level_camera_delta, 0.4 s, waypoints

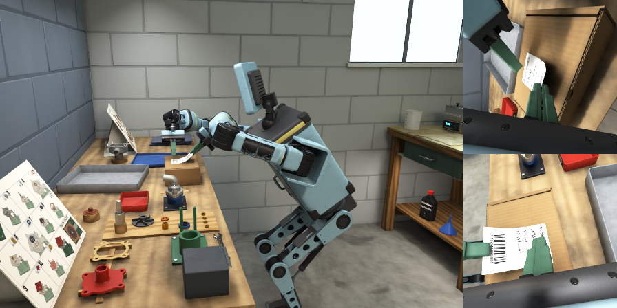R -276 461 1719, 11 74 -66, -99 0 -17, 0. L -184 454 1723, -73 67 -12, 66 74 11, 0. Base. Camera 578, 0 26 97, 100 -1 0

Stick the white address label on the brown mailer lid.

R503522486500500501500 L501508501500499501500 B500500500
